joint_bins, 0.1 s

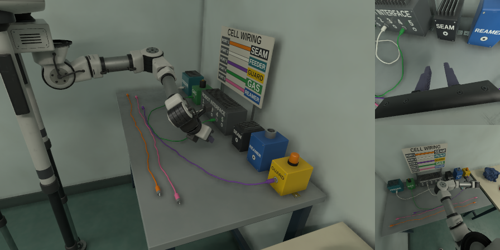R joints 2 95 105 105 127 100 -124, 686 -348 99, 69 19 -70, 27 -96 0, 32. Torso joints 690. Base. Camera 190 -971 583, 48 74 -48, 85 -53 3

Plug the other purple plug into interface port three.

120 135 132 138 121 128 116 75 128 128 128 128
